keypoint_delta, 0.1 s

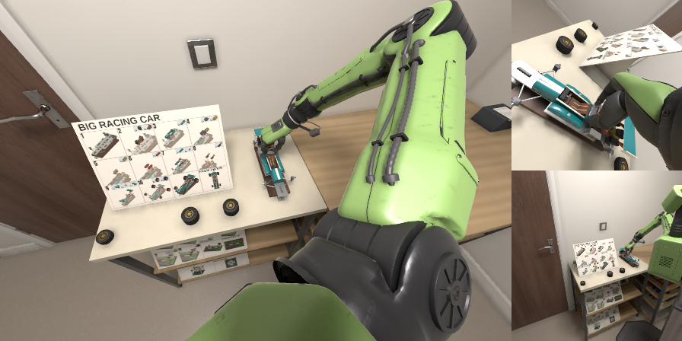R 57 519 500, -2 98 17, -98 2 -22, 12, tips 16 29 124, 15 67 126, 7 45 63, -10 43 56. Base. Head -38 52. Camera 607, 0 79 61, 100 0 0

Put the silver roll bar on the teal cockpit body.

R500500500496501499505501501m500500500r500500500 B500500500
